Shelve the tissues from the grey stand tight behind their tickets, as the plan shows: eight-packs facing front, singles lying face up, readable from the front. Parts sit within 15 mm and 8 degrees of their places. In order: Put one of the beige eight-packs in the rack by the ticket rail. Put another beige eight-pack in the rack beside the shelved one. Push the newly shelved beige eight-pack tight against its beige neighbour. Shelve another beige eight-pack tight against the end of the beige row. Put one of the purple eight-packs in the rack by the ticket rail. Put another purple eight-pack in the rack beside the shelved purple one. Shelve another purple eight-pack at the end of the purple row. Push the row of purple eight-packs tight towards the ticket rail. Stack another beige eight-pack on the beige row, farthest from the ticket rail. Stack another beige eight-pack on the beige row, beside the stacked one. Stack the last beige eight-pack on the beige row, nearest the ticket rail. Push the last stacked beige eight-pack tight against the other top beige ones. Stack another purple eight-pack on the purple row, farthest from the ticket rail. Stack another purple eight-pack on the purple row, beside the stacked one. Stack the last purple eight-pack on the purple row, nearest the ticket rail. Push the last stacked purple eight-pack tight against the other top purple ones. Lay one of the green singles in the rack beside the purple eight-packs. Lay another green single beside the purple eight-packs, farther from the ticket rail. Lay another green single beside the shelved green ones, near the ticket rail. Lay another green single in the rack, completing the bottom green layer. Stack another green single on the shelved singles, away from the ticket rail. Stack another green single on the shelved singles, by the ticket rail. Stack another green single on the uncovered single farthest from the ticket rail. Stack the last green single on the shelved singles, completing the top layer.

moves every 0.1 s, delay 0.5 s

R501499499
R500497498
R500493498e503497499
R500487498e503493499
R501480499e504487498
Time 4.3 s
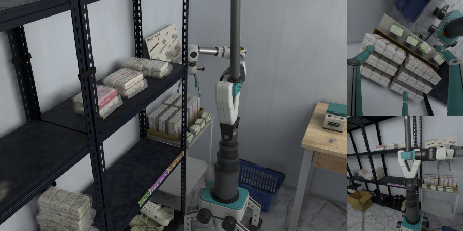C529 R530790863500600500459500409175t500404700i583548700m417548700e614730889

R501474498e504481498
R501468498e504476498
R500463498e502474498
R500462499e502473498
R500463499e502473498
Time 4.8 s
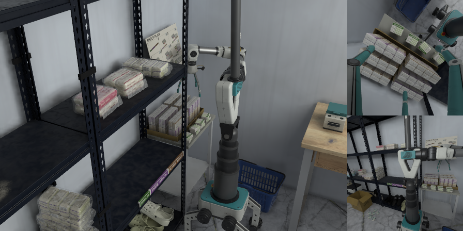C529 R530788863500600500459500409175t500404700i583548700m417548700e614729888

R500466499e503472498
R500467498e504472498
R501467498e503471498
R500466498e503471499
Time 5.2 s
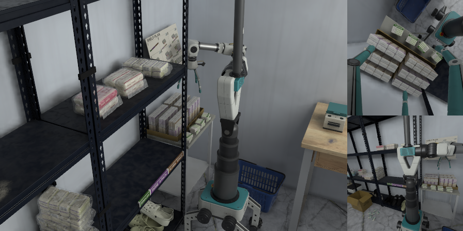C529 R531779863500600500459500409175t500404700i583548700m417548700e614722888

R500470499e504474499
R500471499e503475499
R500474499e504476499
R500473498e504476499
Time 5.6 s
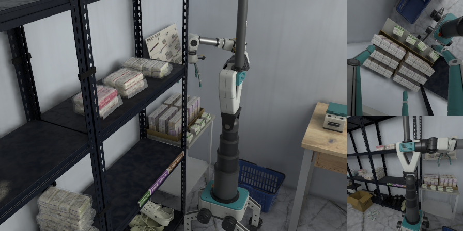C529 R531769863500600500459500409175t500404700i583548700m417548700e614714888

R501472498e504474499
R500472498e504475499
R501471498e504473499
R500470498e503474499
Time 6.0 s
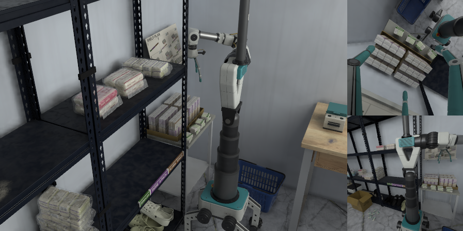C529 R530759863500600500459500409175t500404700i583548700m417548700e613706887

R500469499e503472499
R500468498e503472499
R501469498e504472499
R501471498e504473499
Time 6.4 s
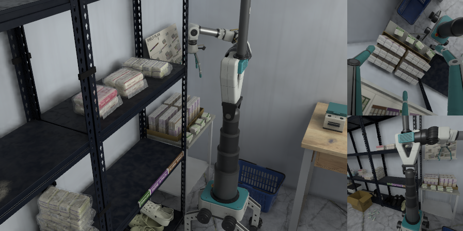C529 R530752863500600500459500409175t500404700i583548700m417548700e613698887

R501476498e505475499
R500482498e504482499
R500489498e503491499
hold
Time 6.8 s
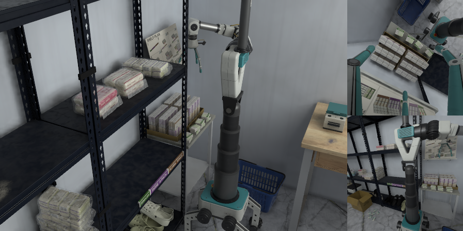C529 R530743863500600500459500409175t500404700i583548700m417548700e613690887

hold
hold
hold
hold
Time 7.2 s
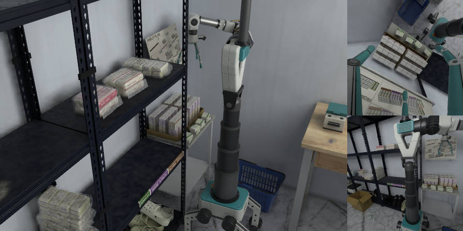C529 R530734863500600500458500409175t500404700i583548700m417548700e613683887

B496507498
B490520496
B483535493
B478544490
B476548490
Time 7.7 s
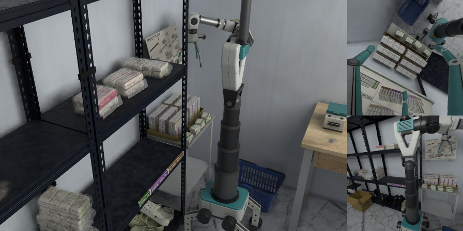C529 R530733863500600500459500409175t500404700i583548700m417548700e613682887

B478544491
B483534492
B489519495
hold
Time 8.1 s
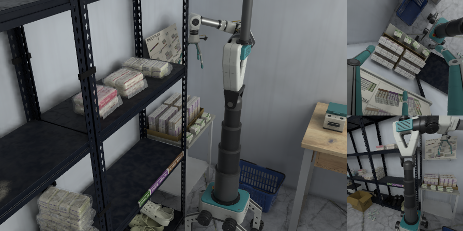C529 R533734858500600499457499410175t500404700i583548700m417548700e614683878

hold
hold
hold
hold
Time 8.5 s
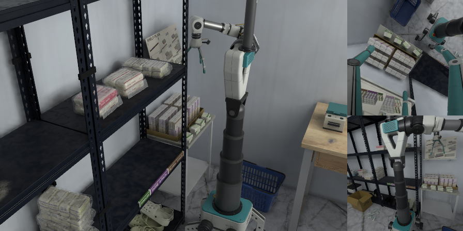C529 R535732833500600501455501411175t500404700i583548700m417548700e617683857

hold
hold
hold
hold
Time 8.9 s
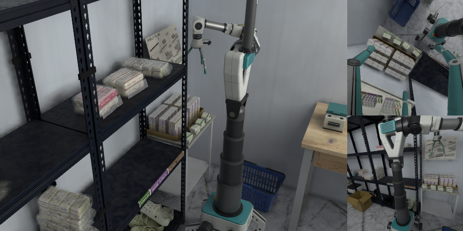C529 R537733836500600500455500411175t500404700i583548700m417548700e621682855

hold
hold
hold
hold
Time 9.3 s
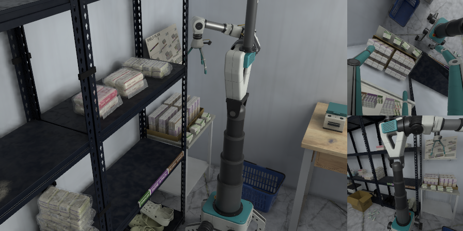C529 R536733835500600500455500411175t500404700i583548700m417548700e619682855

hold
Rt500505500i495497500m505497500
Rt500518504i483490505m517490505
Rt500519504i482490505m518490505
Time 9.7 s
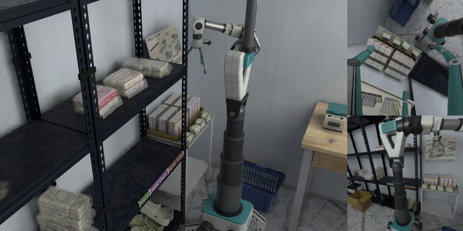C529 R536733835500600500455500411175t500404700i583548700m417548700e620682855

Rt500518503i483491503m517491503
Rt500513500i490494500m510494500
Rt500511499i492495499m508495499
Rt500511499i492495499m508495499
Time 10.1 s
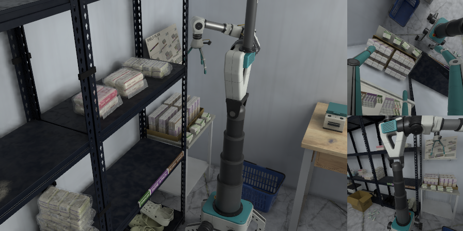C529 R536733835500600500455500411170t500408700i579546700m421546700e620682855

Rt500511499i492495499m508495499
Rt500511498i492495498m508495498
Rt500510498i492496498m508496498
Rt500507498i492496498m508496498
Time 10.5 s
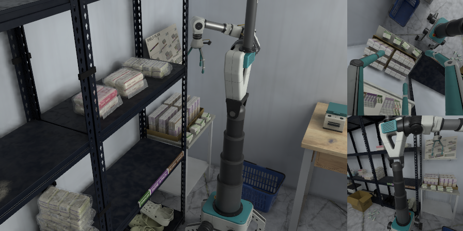C529 R536733835500600500455500411122t500432703i558534704m442534704e620682855

Ri494497498m506497498
hold
Ri499499499m501499499
hold
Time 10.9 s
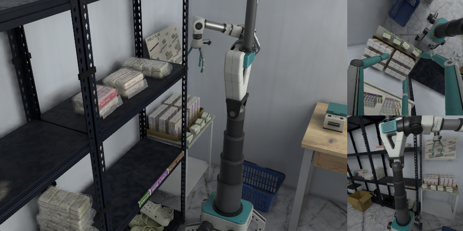C529 R536733835500600500455500411095t500448701i547527702m453527702e620682855

hold
R501498497
hold
R501497497
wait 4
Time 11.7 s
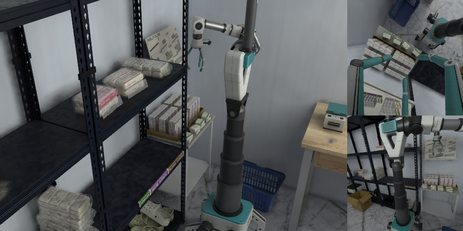C529 R536733835500600500455500411081t500453700i540523699m460523699e619682855

R500499497
R499500496
R498501494499499501500
R496502492497498501500
R495502490496497502500
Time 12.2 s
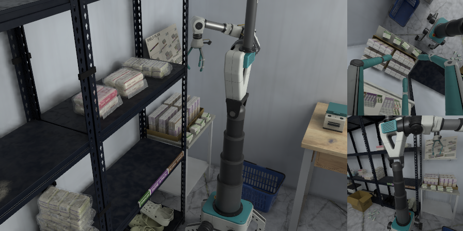C529 R537733834500600500455500411081t500453700i540523699m460523699e619682855

R493503488494497503500e505504499
R491504485493497504500e503508498
R490505482492496505500e505509498
R488506480491495505500e503511498
R487507477490495506500e505510498
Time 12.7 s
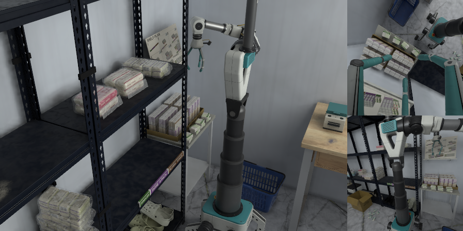C529 R536733833499600499455499410081t500453700i540523699m460523699e619682855

R485506475489495507500e503514497
R484506473487495508500e504515496
R483505472486495509500e506516496
R483505471485496510500e507516495
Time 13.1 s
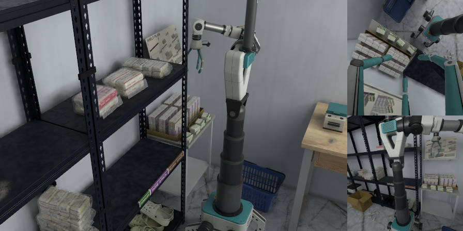C529 R533735829496600492459491409081t500453700i540523699m460523699e619685854

R482504471484497511500e508518494
R481502471483497511500e510518494
R480500472482498512500e510522492
R480498473482499513500e511523491
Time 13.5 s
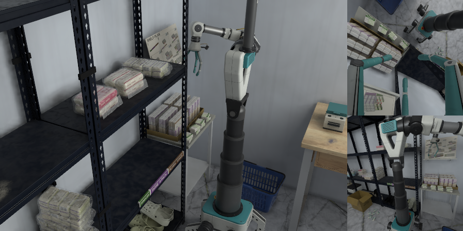C529 R528737821490598480465478409081t500453700i540523699m460523699e618689854

R480496474481500515500e515525489
R480493477481502516500e518524488
R480490479480503517500e520524487
R481487483479505517500e522524485
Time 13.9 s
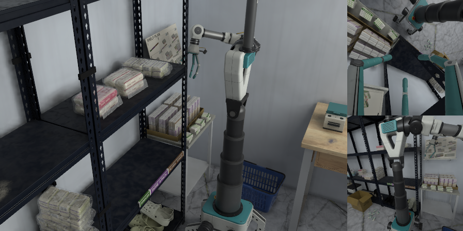C529 R522738813482592466471462412081t500453700i540523699m460523699e620695852

R481484488478507518500e524524484
R482481494478509519500e527523482
R483478502479512520500e530524479
R485476510479514520500e532524477
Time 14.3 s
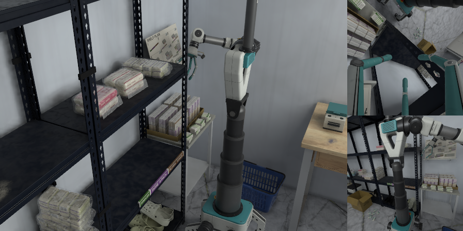C529 R514737803469578447481440423081t500453700i540523699m460523699e622703849

R487474519479518521500e534524474
R488470528478521522500e536523472
R489463538476526524500e538524468
R490457547473531524500e537525464
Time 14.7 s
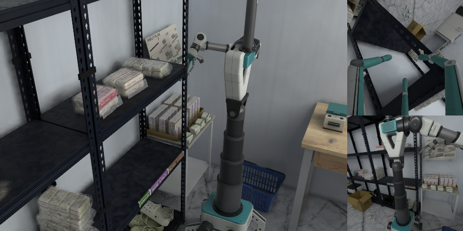C529 R507731798452557433490421440081t500453700i540523699m460523699e628711845

R492456553470535523500e534527461
R494463555468536518500e529528460
R495478556467536512500e523529460
R496500554466535503500e518529461
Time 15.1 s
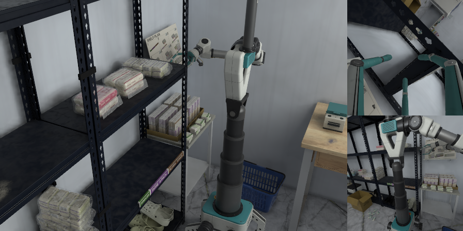C529 R501721803431528434501408460081t500453700i540523699m460523699e638717838

R498524550467534495500e515528461
R500548542470531486500
R502566534475527479500e509524466
R506579527479523473500e506520471
